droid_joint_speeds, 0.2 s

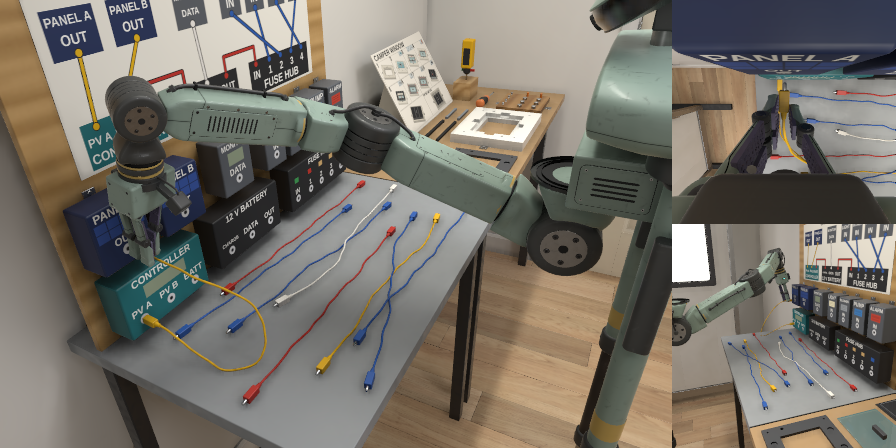R joints -7 113 -86 51 93 -100 58, 806 355 212, 25 0 -97, -1 -100 0, 12. Torso joints 590. Base. Camera 174 795 648, 45 -73 -51, -87 -49 -6

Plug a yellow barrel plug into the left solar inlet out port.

[-0.09, -0.02, -0.03, -0.19, -0.04, 0.00, -0.11, 1.00, 0.000, 0.000, 0.000, 0.00]
